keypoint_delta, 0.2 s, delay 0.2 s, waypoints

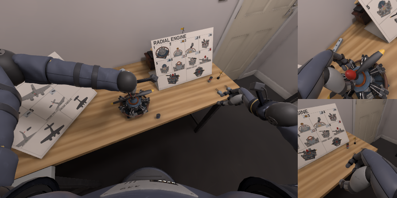R 331 454 325, -50 79 35, 58 0 82, 21, tips 15 22 124, 15 72 125, 7 43 74, -10 40 66, -21 39 60. L -84 493 388, 1 100 0, 24 0 -97, 34, tips 16 -22 124, 24 -71 126, 6 -71 125, -10 -40 66, -21 -39 60. Base. Head 0 54. Camera 625, 0 81 58, 100 0 0

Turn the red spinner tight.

R500499501502500503496500496t500500500i500500500m500500500r500500500l501500500 L502503500508500521485500473t499489500i500506500m500510500r500500499l500500500 B500500500 E501500
